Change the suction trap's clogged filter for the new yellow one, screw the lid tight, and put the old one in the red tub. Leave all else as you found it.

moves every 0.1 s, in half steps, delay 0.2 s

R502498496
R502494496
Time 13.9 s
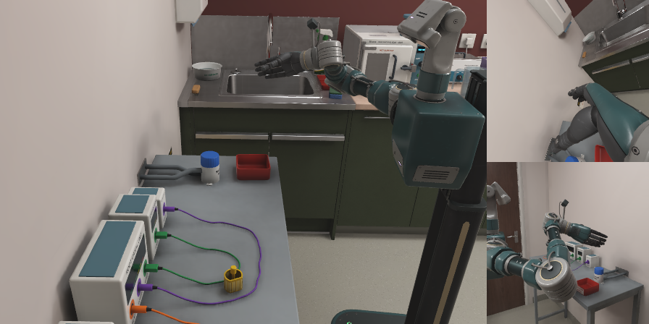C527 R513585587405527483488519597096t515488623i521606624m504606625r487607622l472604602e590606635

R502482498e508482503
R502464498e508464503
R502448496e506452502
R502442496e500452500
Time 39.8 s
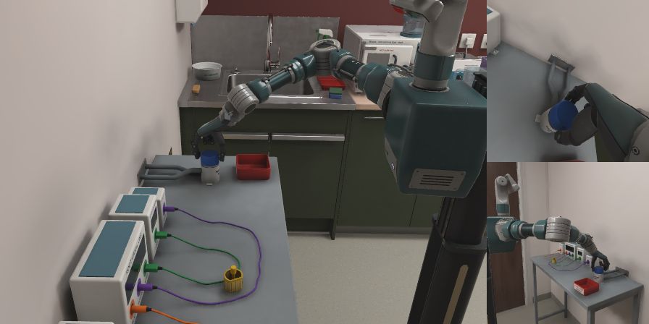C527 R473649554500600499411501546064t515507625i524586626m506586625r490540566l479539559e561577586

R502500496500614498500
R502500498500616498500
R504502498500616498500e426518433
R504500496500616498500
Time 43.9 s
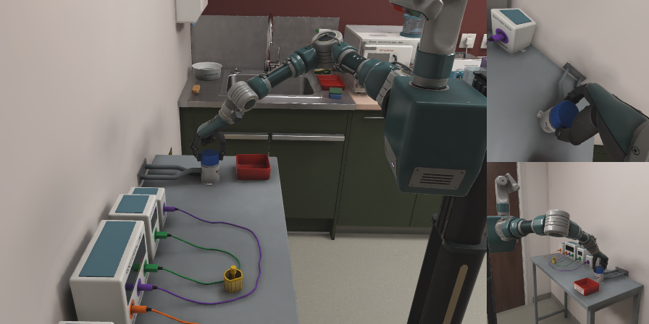C527 R474650554501600501401501488052t516513624i524580625m506579626r490542556l478542551e568570589

R498492500500440500500e504548506
R498492500500438500500t499527494e494552502
R498492500498432500500
R500492500498424502500
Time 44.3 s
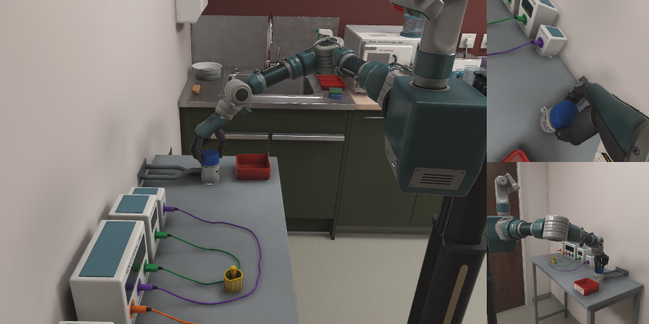C527 R474650554501600501418501443052t516513624i524580625m506579626r490542556l478542551e568578590

R500492500498416502500
R498492500498404502500
R498490498500392500500t498526495m500486496e413518446
R498490498500386500500e398514429
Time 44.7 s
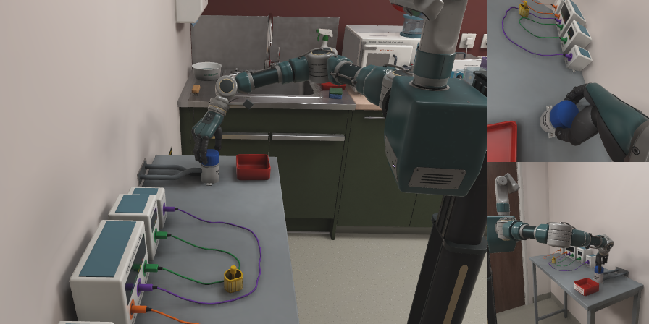C527 R474650554500600501466500406052t517514624i524580625m506580626r490542556l478542551e560584586

R498490498500386500500e389508415
R500490498500386500500e396508405
R500490498500386500500e402506396
R500490496500404498500e420504403
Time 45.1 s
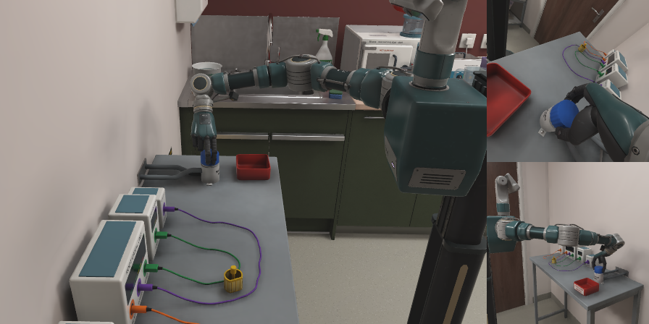C527 R473649554499600500534501406052t516514624i525581625m507581626r490542556l478542551e541586572

R502492496500430498500
R502496496502462498500
R506500496502484498500
hold
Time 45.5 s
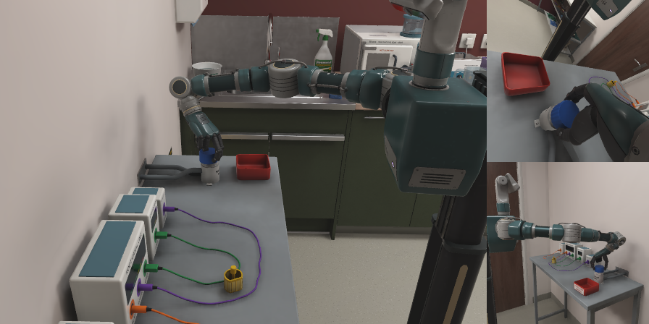C527 R473648554499600500576500435052t513514624i524580625m506581625r490542556l478542551e530586559

hold
hold
hold
Rt503526495
hold
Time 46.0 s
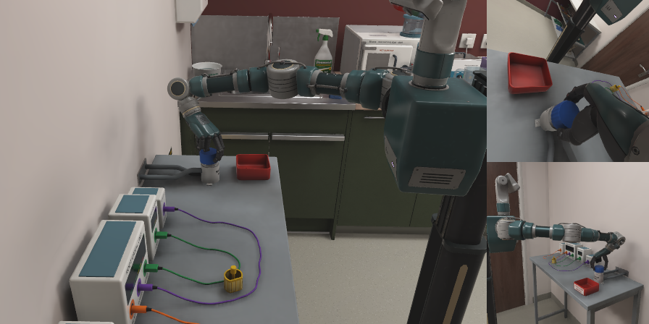C527 R473648554500600500577500436052t513514624i524580625m506581625r490542556l478542551e530586558

R504498496
hold
hold
R504494496500506500500
R504488496500514500500
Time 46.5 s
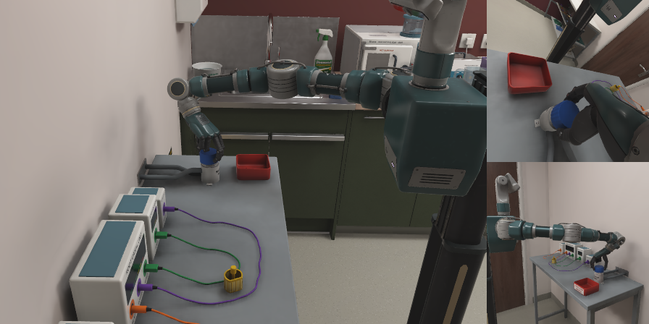C527 R473648554500600500577500436052t514514624i524580625m506581625r490542556l478542551e530586558

R504482496500522500500t504526495
R504478496500528500500
R506476494500534500500
R506474492500538500500
